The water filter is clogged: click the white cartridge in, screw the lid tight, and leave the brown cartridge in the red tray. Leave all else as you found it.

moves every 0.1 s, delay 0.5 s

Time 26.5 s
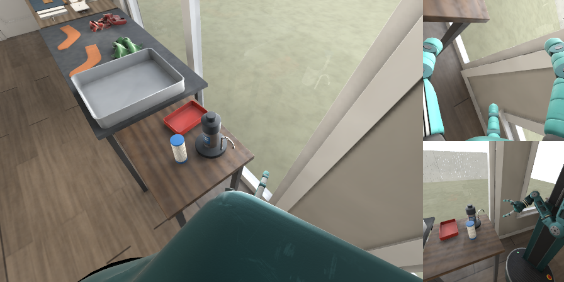C554 R538662313534556576593467483148t500416653i573542653m427542653e483646233 E438554

hold
E510500
E534501
E568501
E601502
E624502
E631503
E621503
E594502
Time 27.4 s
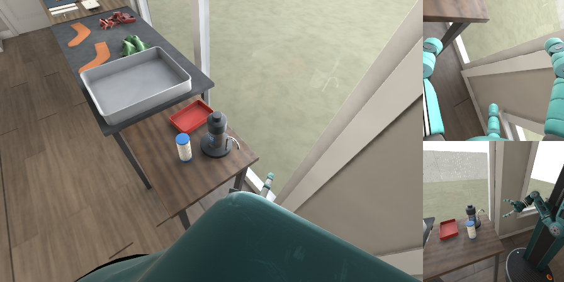C554 R543662310539556573591467477148t500416653i573542653m427542653e483646234 E442554

E558501
hold
hold
hold
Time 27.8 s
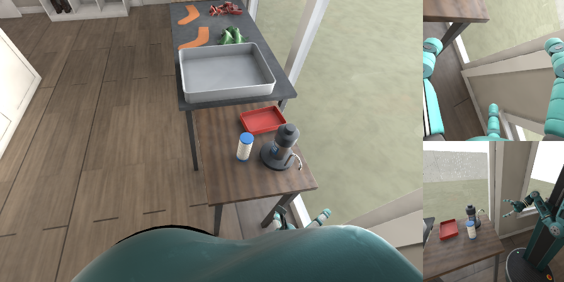C554 R576662281569556546569467436148t500416653i573542653m427542653e486646243 E471555

hold
hold
hold
R500499500
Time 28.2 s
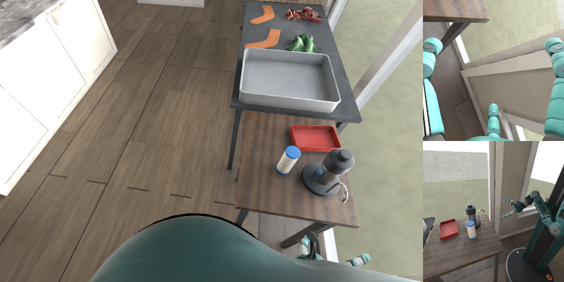C555 R586661261579556526550467420148t500416653i573542653m427542653e489646247 E486555

R500495500e500495500
R500487500e500487500
R500479500e500480500
R500473500e502478500
R500473500e502478499
R500476500e501478500
R500479500e500478500
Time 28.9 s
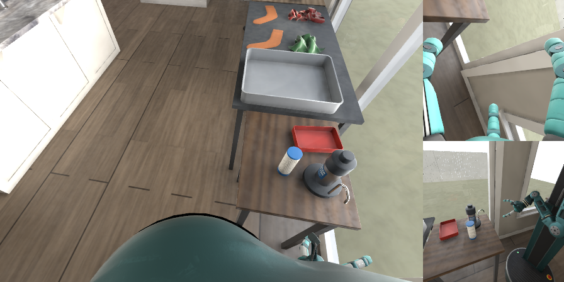C555 R586661260579556526550467420148t500416653i573542653m427542653e489646247 E486555

R500480500e500478500
R500480500e499478500
R500484500e498478501
R500491500e497485501
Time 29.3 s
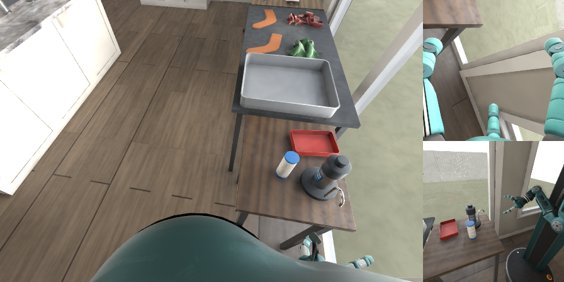C555 R586660260579556526550467420148t500416653i573542653m427542653e490646247 E486555

hold
hold
hold
hold
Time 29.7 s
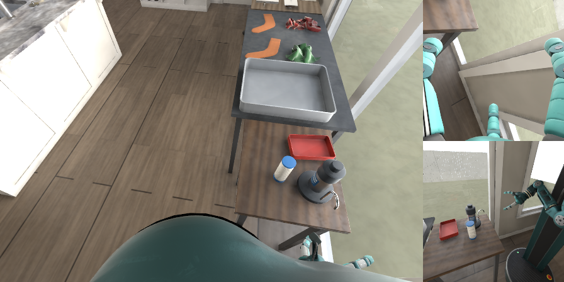C555 R586660260579556526550467420148t500416653i573542653m427542653e490646247 E486555

hold
B501500495
B502500486
B504500473
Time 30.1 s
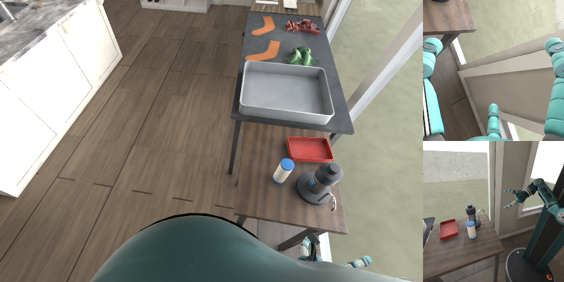C555 R586662260579556526550467420148t500416653i573542653m427542653e489646247 E486555

R500500500 B507500461
B509500450
B510499440
B511499432
B513499426
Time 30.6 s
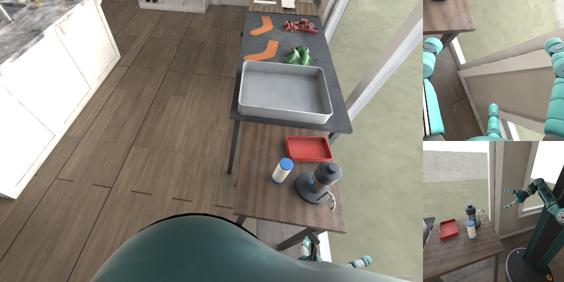C555 R586661260579556526550467420148t500416653i573542653m427542653e489646247 E486555

R501500499 B514499422
B514499419
B513499419
B513499420
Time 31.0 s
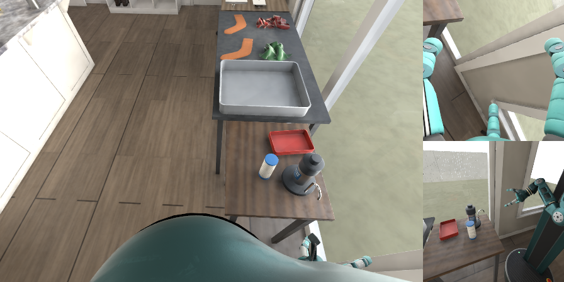C555 R586661260579556526550467420148t500416653i573542653m427542653e490646247 E486555

B513499424
B513499429
B511499437
B509499446
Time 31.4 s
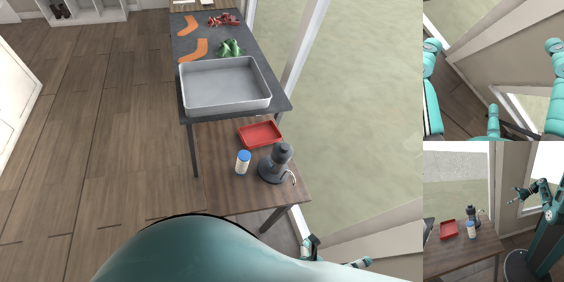C555 R586661260579556526550467420148t500416653i573542653m427542653e490646247 E486555

B507499456
R500500500 B506500467
B504500479
hold
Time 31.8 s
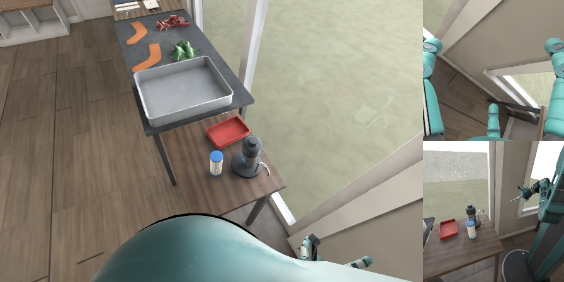C555 R586662260579556526550467420148t500416653i573542653m427542653e490646247 E486555

R499500501
hold
hold
hold
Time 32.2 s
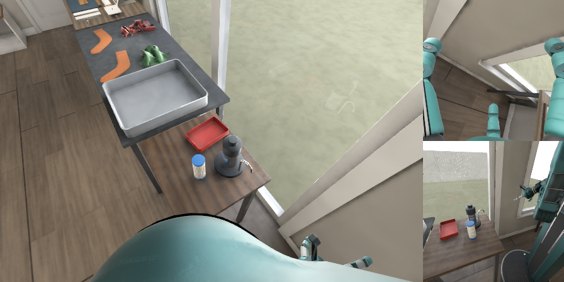C555 R586662260579556526550467420148t500416653i573542653m427542653e490646247 E486555

R492497511502500503500t500505500i495497500m505497500
R484493523504500507500t500511500i491495500m509495500
R476490535507500510500t500511500i490494500m510494500
R471488541508500512500t500509500i491495500m509495500
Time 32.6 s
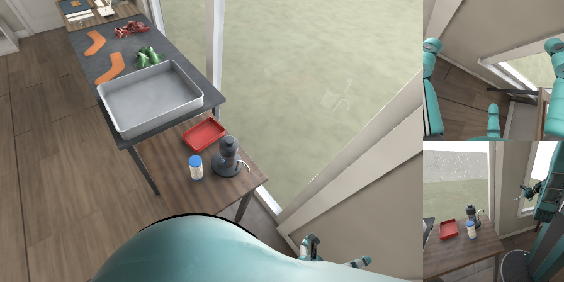C555 R586662260579556526550467420148t500416653i573542653m427542653e489646247 E486555

R468488545509500513500t500506500i491495500m509495500
R468489546509500513500t500505500i491495500m509495500
R469491546509500513500t500505500i497498500m503498500
R469493546509500514500t500507500i497498500m503498500
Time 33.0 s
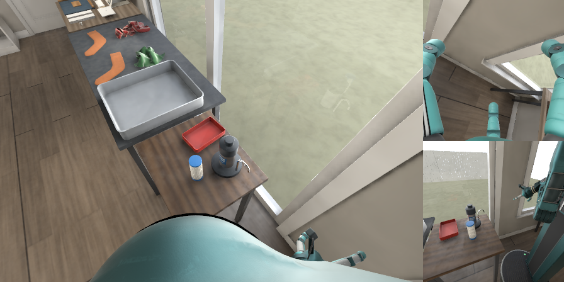C555 R583660265576559527551471419139t500422653i567539653m433539653e488646246 E486555

R468495546510500514500t500501500i499499500m501499500
R468496546510500513500t500504501i487493500m513493500
R468498545510500513500t500499500i499499500m501499500
R468499546509500513500t500504499i500500499m500500499
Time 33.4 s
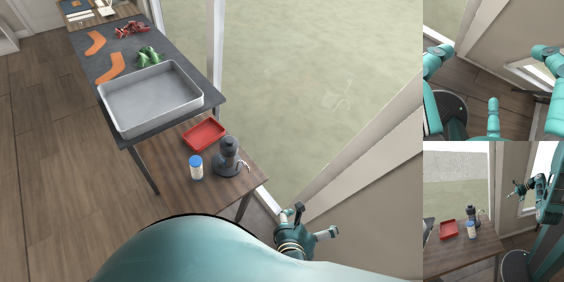C555 R570656283565568534554490416115t500432653i556532653m444532653e484645243 E486555

R468500546509500514500t500503499
R468500547510500514500
R469500547510500513500
R469500547510500513500i501500500m499500500
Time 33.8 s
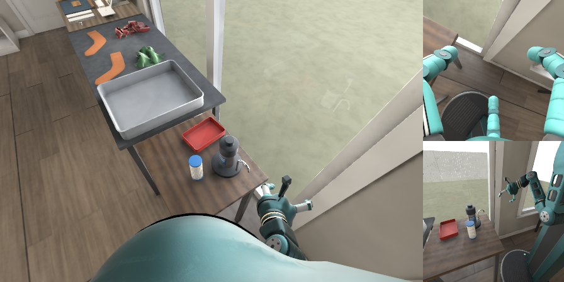C555 R557654302552574542553511416104t500437653i551529653m449529653e484645237 E486555

R469500546509500513500
R469500546509500513500
R469500546509500513500
R470501544509500513500
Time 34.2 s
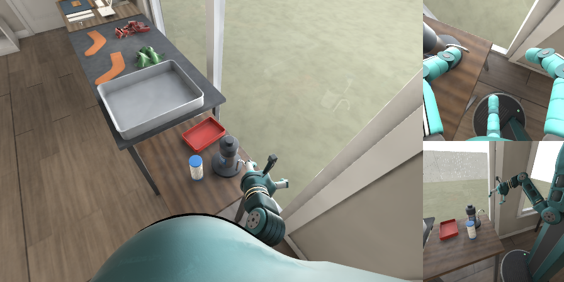C555 R543654321537577551548531418101t500440652i551529652m449529652e489646235 E486555

R476501535508500510500
R484500524506500507500
R492500512
hold
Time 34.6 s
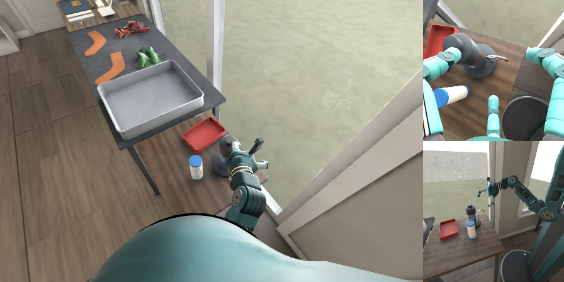C555 R529653340523576561540549423102t500441652i551530652m449530652e496646239 E486555

hold
R501500500
R501501501499501500500
R501504505493502502500
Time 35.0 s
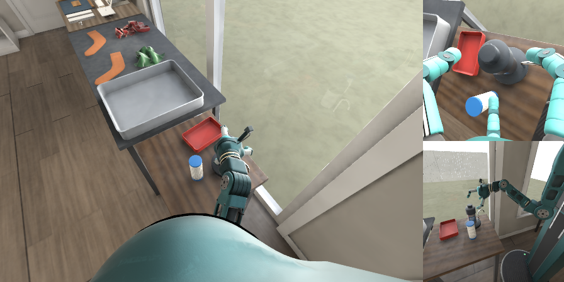C555 R519654355512572568531562428102t500441652i551530652m449530652e498647244 E486555

R501507509487504504500
R502508512484506505500
R502508512483507506500
R502508512483506506500
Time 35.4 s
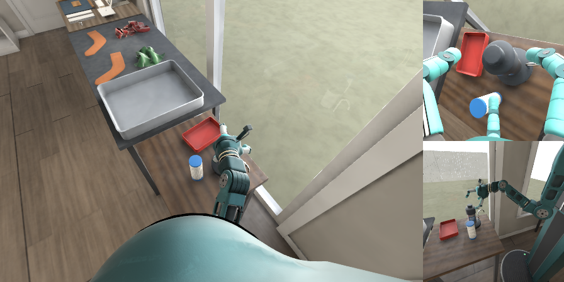C555 R518653356512572569531563429102t500441652i551530652m449530652e499647245 E486555

R502508512483506505500
R502509511483506505500
R502508511483506505500
R502508512483506505500
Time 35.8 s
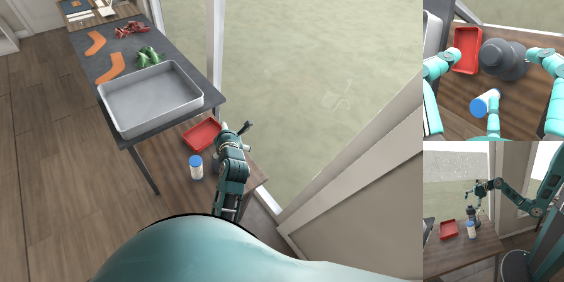C555 R518656359512581557524553419102t500441652i551530652m449530652e501646254 E486555

R502509512483506505500
R502510511483506505500
R502511509484506505500t500503500i497498500m503498500
R502515507490504503500t500504500i495497500m505497500
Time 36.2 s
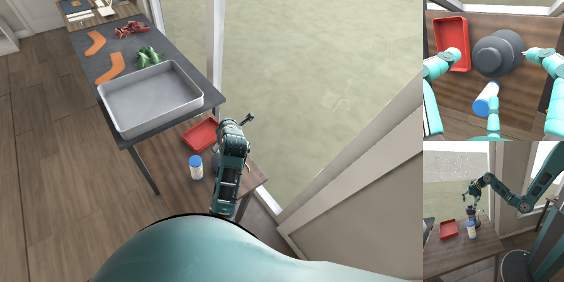C555 R519660363509594534512533406102t500441652i551530652m449530652e504643270 E486555

R501520504496501502500t500512499i484491499m516491499
R500523501t500503500i497498500m503498500
R500522500500500500500t500505500i496498500m504498500
R500514500t500504501i500500501m499500501
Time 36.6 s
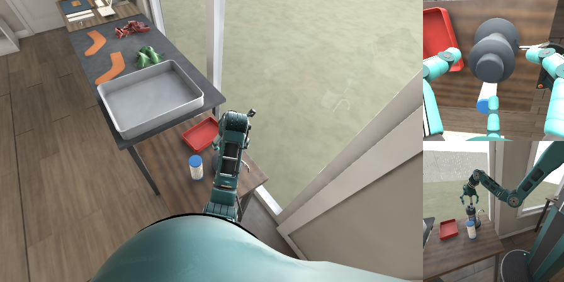C555 R520665367503599510502510400102t500441652i551530652m449530652e507636285 E486555

R500505500i500500501
Rt500505500
R500500500t500506499i492495499m508495499
Rt500519496i475486493m525486494
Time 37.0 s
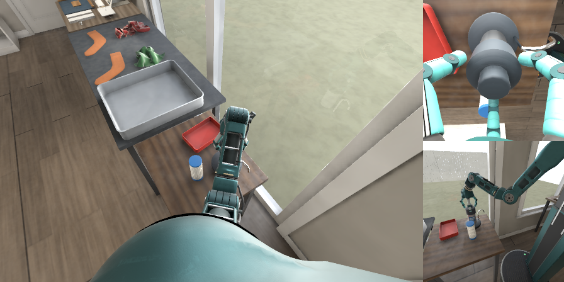C555 R520672369499600500499500400082t500449652i541524652m457525652e508633289 E486555

R500500500500497500500t500530491i463479485m538478486
R500499500500483500500t500530490i463479484m538478485
R500499499500467500500t500526492i468481488m533481488
R500499499500453500500t500522494i472484490m529483490
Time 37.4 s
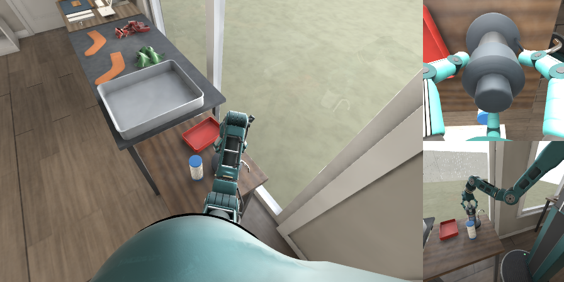C555 R520676369500600500499500400081t500453653i542524653m456525653e507634288 E486555

R501499499500445500500t500519495i475485492m526485492
R501499499500442501500t500517496i477487493m524486493
R501500499500441501500t500513497i483490496m517490496
R502500499500441501500t500505499i494497499m506496499
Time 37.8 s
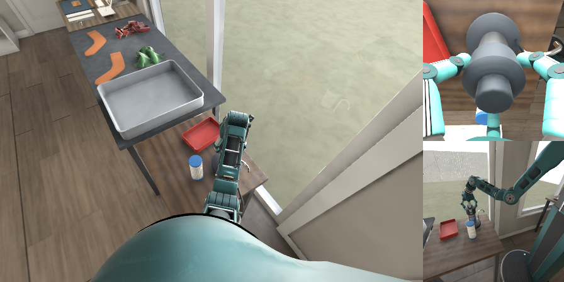C555 R520676369500600500507500400074t500456652i539522652m459524652e508633289 E486555

R502500499500443501500t500499500i501500500m499500500
R502500500500449500500
R502499500500460500500t500499500i501501500m499501500
R502499499499490500500t500499500i502501500m499501500
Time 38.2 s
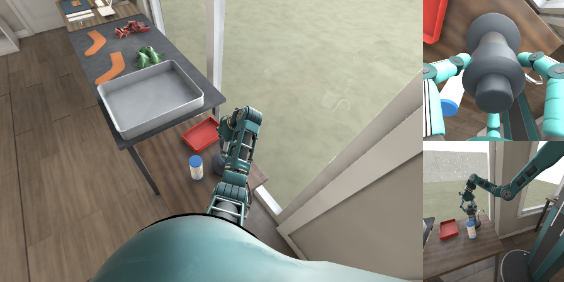C555 R520676369501600500572499430075t500455652i539523652m459524652e514629294 E486555

R501500499499522500500t500497500i504502500m497502500
R501500499500545500500t500497500
R500500499500554500500m499500500
R499500499500557500500
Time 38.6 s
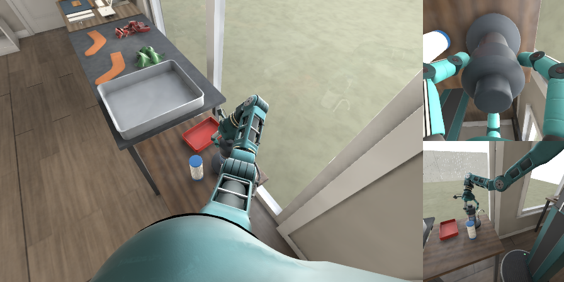C555 R520676369500600501600500503079t500453652i540523652m457525652e518617306 E486555

R499500500500558500500
R499500500500558500500
R499501499500556500500t500503500i497499500m502499500
R499501499501551500500t500505500i496497500m504497500
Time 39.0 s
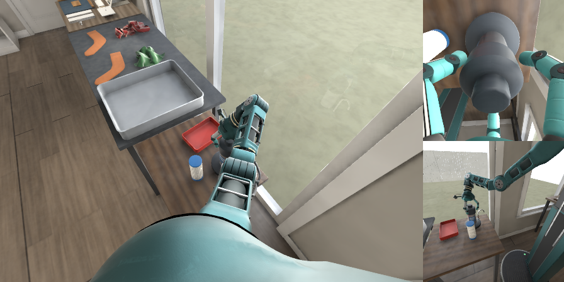C555 R521676369501600500599499485085t500449652i543525652m455526652e518620303 E486555

R499500500501540500500t500505500
R499500500500509499500t500505500i496498500m501500500
R499500500500477499500t500505499i494496499m506496499
R500500500500455500500t500517496i477487494m522487494
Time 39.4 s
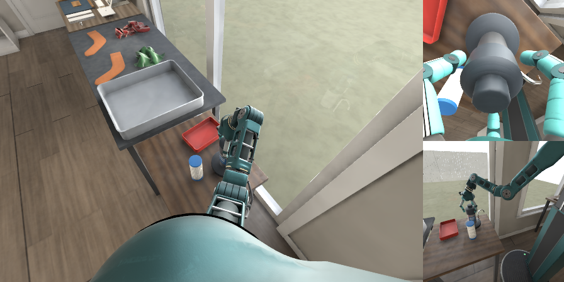C555 R521676369500600499556499417086t500448652i544525652m455526652e512630293 E486555

R500500500500446500500t500529492i464479486m536479487
R501500500500442500500t500532490i461477482m539478484
R501500500500442501500t500523494i471483490m529483491
R501500500499442501500t500507499i490494498m510494499
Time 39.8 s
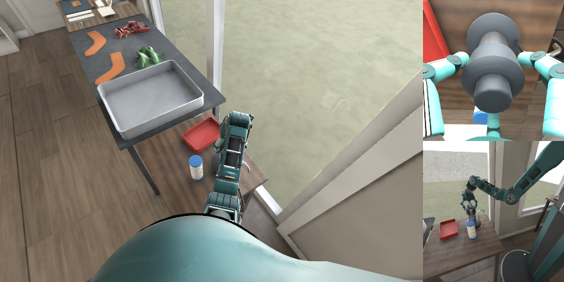C555 R520676369500600500509500400079t500453652i541524652m457525652e508634289 E486555

R501500500499443500500t500499500i501500500m499500500
R502500499500448500500t500498500i501501500m499501500
R502500499499457501500t500498500i502501500m498501500
R501500499499474501500t500499500i502501500m498501500
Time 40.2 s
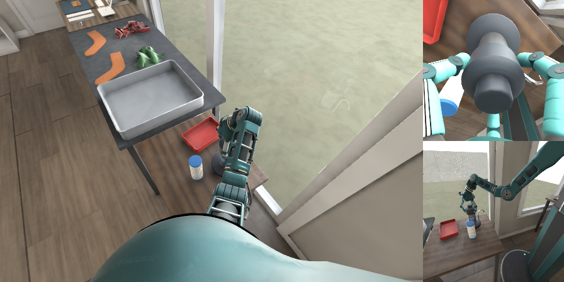C555 R520676369501600500572500430074t500455652i539522652m460523652e513629294 E486555

R500499499499490500500t500498500i503502500m497501500
Rm499501500
R499499500
R499500500500500500500
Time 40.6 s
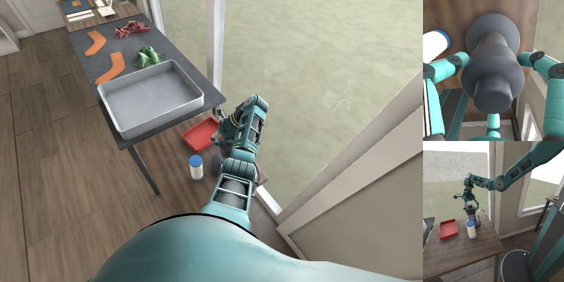C555 R520676369500600501600500503079t500452652i540523652m458524652e518617306 E486555

R499500500500503500500i501501500
R500500500500517500500
R501500500500533500500
R501500499500546500500
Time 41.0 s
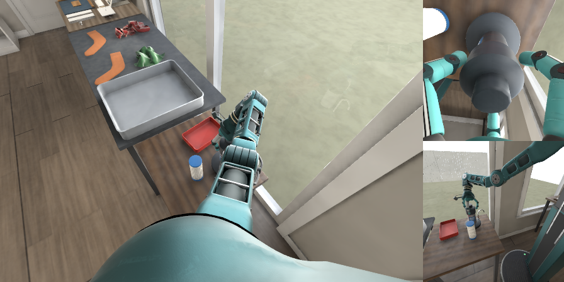C555 R520676369500600500597500526084t500449652i543525652m456526652e519611311 E486555

R500500499500554500500
R499500499500557500500
R499501500500557500500
R499501500500557499500
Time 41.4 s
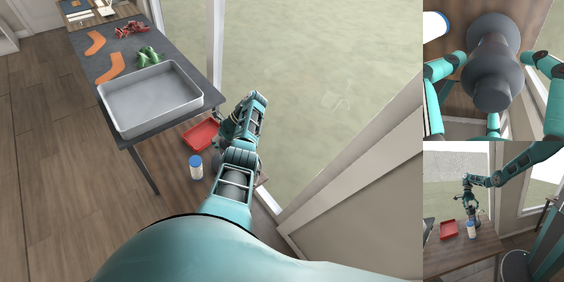C555 R520676369500600500599500517085t500449652i544525652m456526652e518613309 E486555

R499500500500557499500t500503500i497499500m503499500
R499500500500552500500t500505500i496497500m504497500
R499500500501540500500t500505500
R500500500501509500500t500505500i496498500m500500501
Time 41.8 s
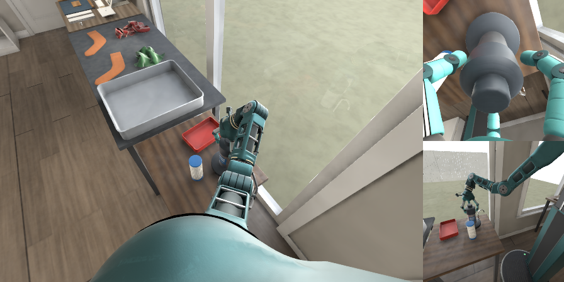C555 R520676369500600500585500447085t500449652i544525652m456526652e515626298 E486555

R500500500500476499500t500506499i492496499m508495499
R500500500499455500500t500518496i476486494m524486494
R500501500500446500500t500530491i464479485m538478485
R501500499500442501500t500530491i463478484m539478484
